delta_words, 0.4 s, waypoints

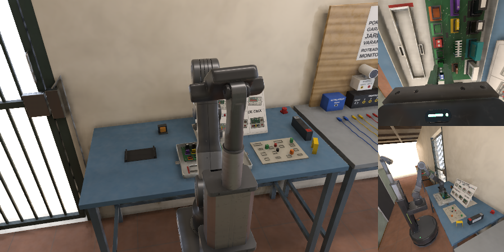R 95 896 1211, 0 100 0, -17 0 99, 12. Base. Camera 1771, -2 53 85, 100 3 0

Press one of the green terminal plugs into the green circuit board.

R down 16 close 12 B500499500
